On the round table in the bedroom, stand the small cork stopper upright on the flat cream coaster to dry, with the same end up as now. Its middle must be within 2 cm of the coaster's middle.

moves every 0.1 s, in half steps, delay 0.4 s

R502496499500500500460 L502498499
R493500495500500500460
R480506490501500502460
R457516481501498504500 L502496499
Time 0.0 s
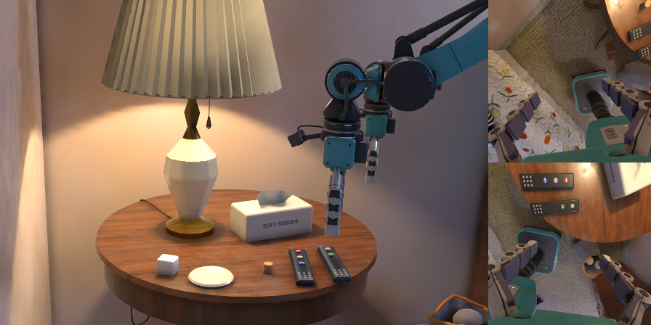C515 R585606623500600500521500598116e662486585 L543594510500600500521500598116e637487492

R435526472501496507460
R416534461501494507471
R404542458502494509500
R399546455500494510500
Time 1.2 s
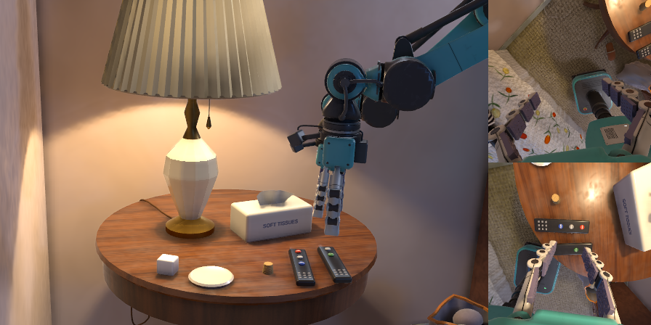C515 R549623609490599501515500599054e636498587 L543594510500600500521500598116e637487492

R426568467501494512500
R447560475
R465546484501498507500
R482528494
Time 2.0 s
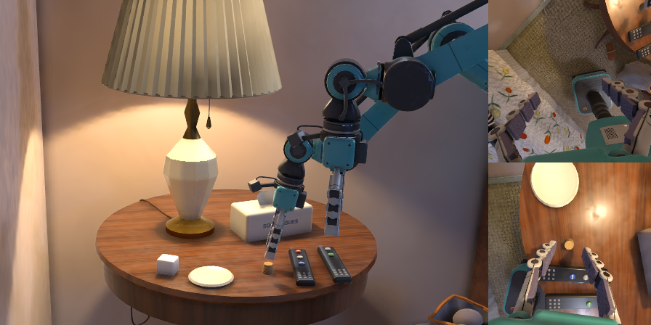C515 R522645597480598502509500600054e614520584 L543594509500600500521500598116e637487492

hold
hold
R503494500
hold
R503494500
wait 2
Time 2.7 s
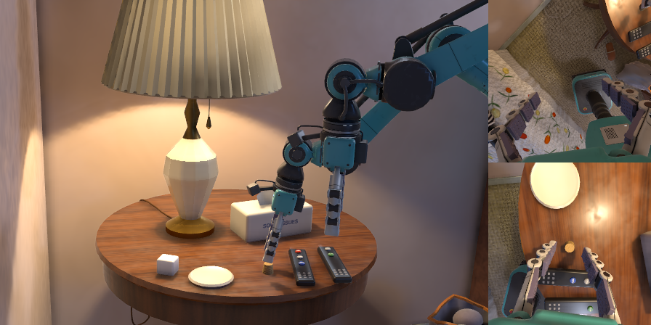C515 R522646597479598502509500600054e613521584 L543594509500600500521500598116e637487492

R503508500
R503522500
R503536500
R501540502
R501534502
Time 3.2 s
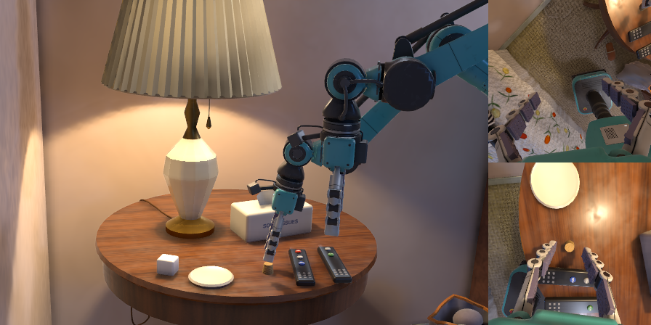C515 R522646597479598502509500600054e613521584 L543594509500600500521500598116e637487492

R503524500
R502512499
hold
hold
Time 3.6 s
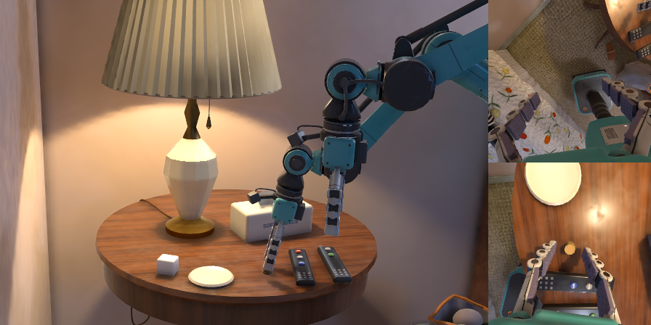C515 R522652597479598502509500600054e611525585 L543594509500600500521500598116e637487492

R503496500500498500465
hold
hold
hold
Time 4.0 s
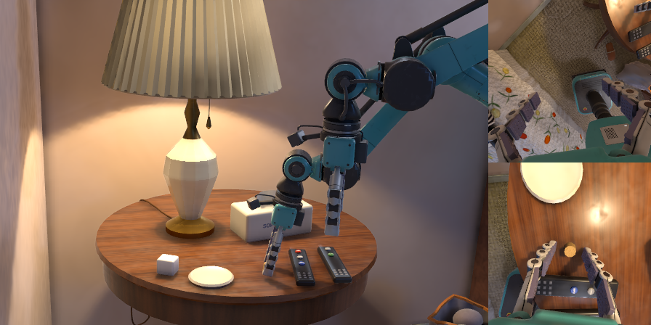C515 R522655597479598502509500600054e610527585 L543594509500600500521500598116e637487492

hold
hold
R500494500501502502493
R499480498501502502504
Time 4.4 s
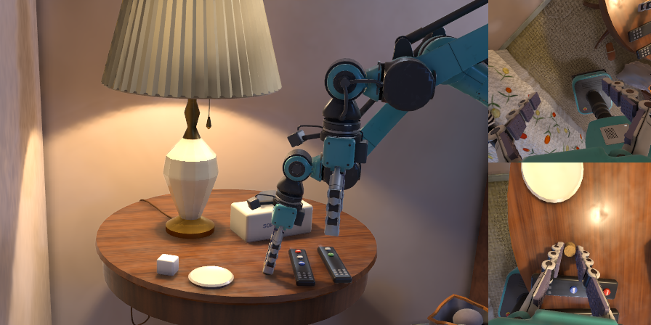C515 R522655597479598502508500600024e610527585 L543594509500600500521500598116e637487492

R496462498500500500500
R491448495
R485444494
R485460494
hold
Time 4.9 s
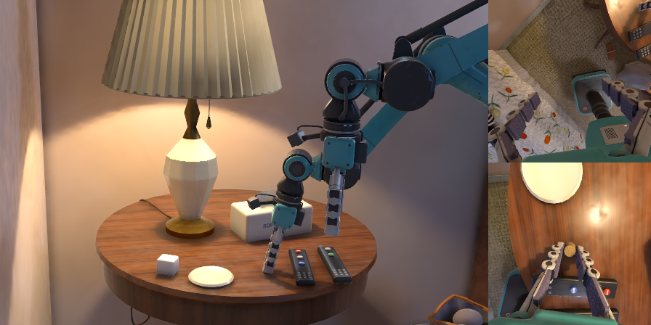C515 R522654597479598502509500600024e610526585 L543594509500600500521500598116e637487492

R497492500
hold
hold
R489496496
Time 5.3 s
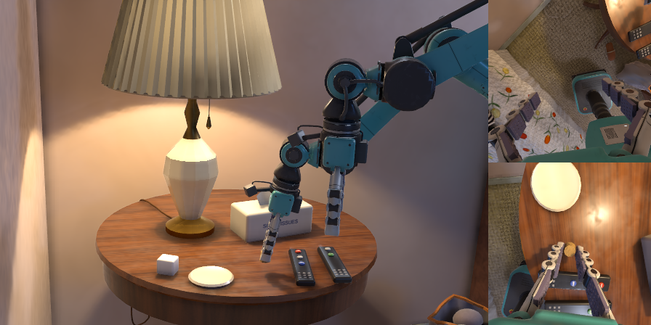C515 R520646597480598502509500600024e612522584 L543594509500600500521500598116e637487492

R471496489
R444496480
R422496472
R404496466
